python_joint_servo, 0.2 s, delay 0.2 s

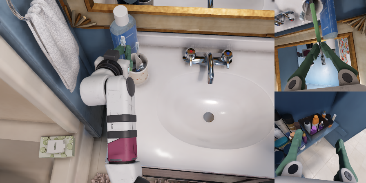R joints -19 64 128 -1 -78 -93, 383 -539 223, 60 -65 -47, -75 -65 -6, 100. L joints 17 78 78 95 -49 -17, 540 566 280, 83 -15 -54, 12 99 -9, 4. Torso joints 729. Camera 144 452 971, 36 9 -93, 9 -99 -5
right.servo_j([-0.327, 1.126, 2.238, -0.019, -1.354, -1.624])
right.gripper.move(0.100)
left.servo_j([0.303, 1.360, 1.354, 1.659, -0.860, -0.288])
left.gripper.move(0.004)
torso.move(0.729)

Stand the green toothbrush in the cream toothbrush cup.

right.servo_j([-0.336, 1.134, 2.243, -0.019, -1.354, -1.613])
left.servo_j([0.563, 1.206, 1.038, 1.614, -0.973, -0.461])
left.gripper.move(0.000)
